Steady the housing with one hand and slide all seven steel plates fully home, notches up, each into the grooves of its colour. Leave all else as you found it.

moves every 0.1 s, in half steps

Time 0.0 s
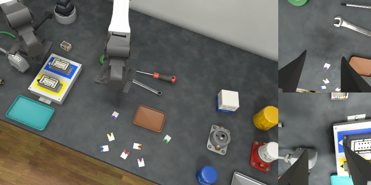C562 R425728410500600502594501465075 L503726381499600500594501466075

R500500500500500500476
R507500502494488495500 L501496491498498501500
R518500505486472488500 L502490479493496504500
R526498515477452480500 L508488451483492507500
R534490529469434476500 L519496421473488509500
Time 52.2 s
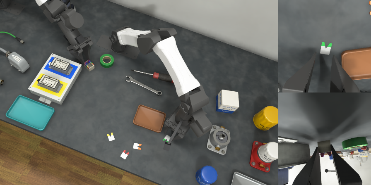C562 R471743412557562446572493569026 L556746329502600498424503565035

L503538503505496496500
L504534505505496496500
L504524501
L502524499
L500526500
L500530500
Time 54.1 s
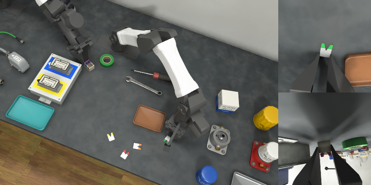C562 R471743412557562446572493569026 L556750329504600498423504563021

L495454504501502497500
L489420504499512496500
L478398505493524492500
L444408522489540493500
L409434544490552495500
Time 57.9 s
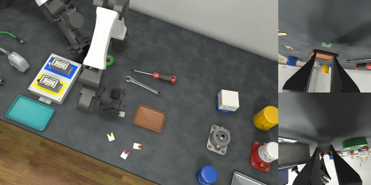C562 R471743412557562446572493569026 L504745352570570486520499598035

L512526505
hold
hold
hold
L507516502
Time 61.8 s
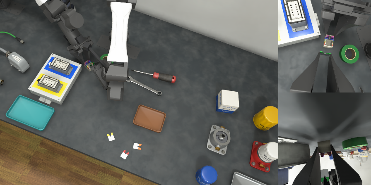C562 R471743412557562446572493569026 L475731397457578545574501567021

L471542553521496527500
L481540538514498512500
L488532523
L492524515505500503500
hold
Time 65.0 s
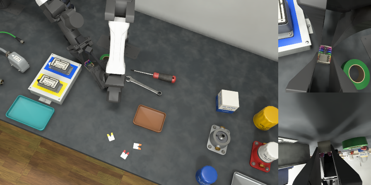C562 R471743412557562446572493569026 L471745407450570551573502569029

L515492493499504496500
L527474479492508494500
L542474447472518484500
L552482414448526475500
L559492383428532464500
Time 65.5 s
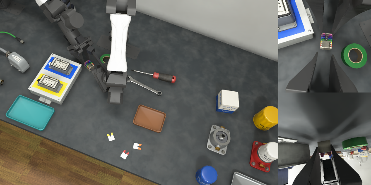C562 R471743412557562446572493569026 L478742397462582543580505560029

L559494364418532459506
L556494346413530456500
L549492344417524457500
L544490348421518458500
L540486355425512461500
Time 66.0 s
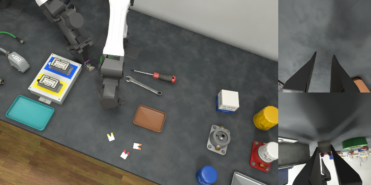C562 R471743412557562446572493569026 L491742363500599485593505536035

L534486357427506462500
L528490369434502464500
L518496391444498470500
L515506415455496477500
L512526446472496484500
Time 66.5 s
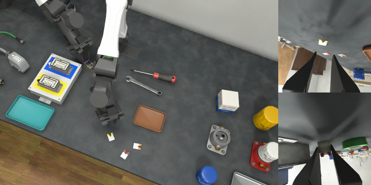C562 R471743412557562446572493569026 L497739333524574437594499535035

L512540471486498490500
L507540489
L505532496
L504522499
hold
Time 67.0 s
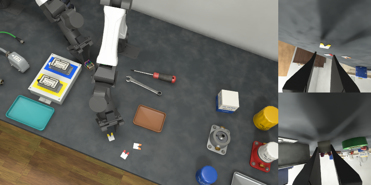C562 R471743412557562446572493569026 L498745328527569433593499536035

hold
hold
L497522505
L494530506503498497500
L496532508
L497526503
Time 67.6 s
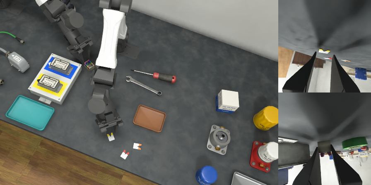C562 R471743412557562446572493569026 L498748329528569433593497536035

L501522502
L501522502
L501524504
L501528504502498499494
hold
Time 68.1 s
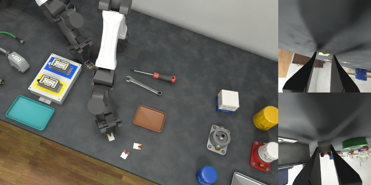C562 R471743412557562446572493569026 L497749329528569433593497536033

hold
L502528506502500499494
hold
L501528508506500498494
hold
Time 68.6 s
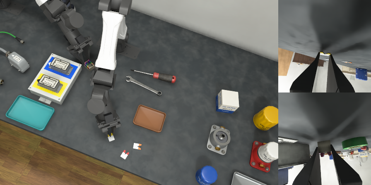C562 R471743412557562446572493569026 L497749328528567432593498536021

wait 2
L502528512506500500494
hold
L498530513508500499500
hold
L500522515
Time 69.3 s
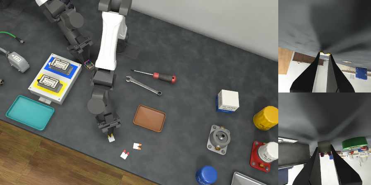C562 R471743412557562446572493569026 L497749328528567431593498537021

L497492516509502503500
L492460521514504506500
L487438538525506511500
L487424550533506517500
L483420577544504526500
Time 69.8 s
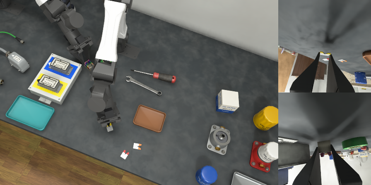C562 R471743412557562446572493569026 L496741338520582447595497532021

L478422603553502534500
L474432628561498539500
L467444641566492542500
L459462647573486544500
L453480643577480545500
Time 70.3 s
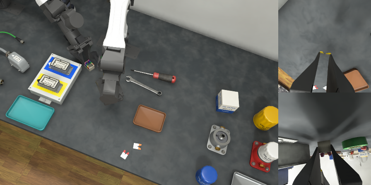C562 R471743412557562446572493569026 L488730371490599502592509538021

L446498641582472547500
L443514638583466549500
L447526622576464541500
L451530597565468532500
L458532572544478520500
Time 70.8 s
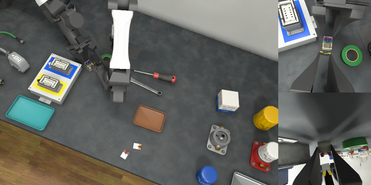C562 R471743412557562446572493569026 L475735400453573549576506565021

L468530550526488510500
L478526530514494504500
L485522519
L490514509505498503500
hold
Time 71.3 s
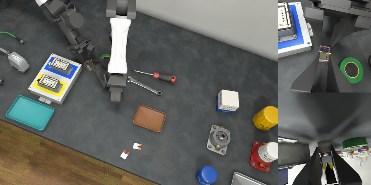C562 R471743412557562446572493569026 L472739405449568553573503568021

hold
hold
L495508504
L495512504
L494512502
L496510499
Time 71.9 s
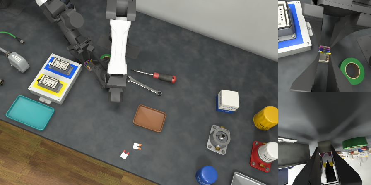C562 R471743412557562446572493569026 L472741406449568553573503568021

L496508501
L497508503
L496508501
L496510501
hold
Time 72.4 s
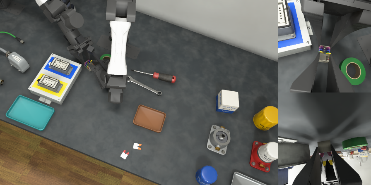C562 R471743412557562446572493569026 L472742406449568553573503568021

hold
hold
L499510503501500496500
L501514502502502493500
L501518502500502494500
L501520502
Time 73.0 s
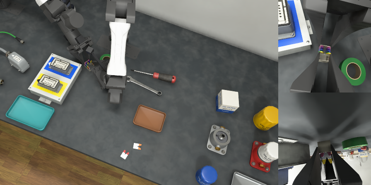C562 R471743412557562446572493569026 L472742406450568553573500568021

L501522502
L501524504498502494500
L501522504
L501516502499502496500
hold
hold
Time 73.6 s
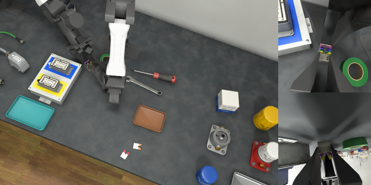C562 R471743412557562446572493569026 L472744406451569553573500568021

L501512502499502498510
L501512502499502498508
hold
hold
L508500498497504499500
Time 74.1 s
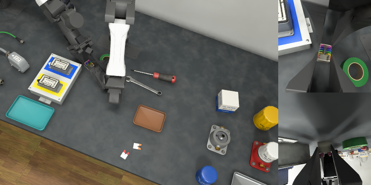C562 R471743412557562446572493569026 L472744406451569553573500568029

L517478486494508502500
L530464463484518509500
L544468434468532517500
L558480412453546523500
L565490400443558525500
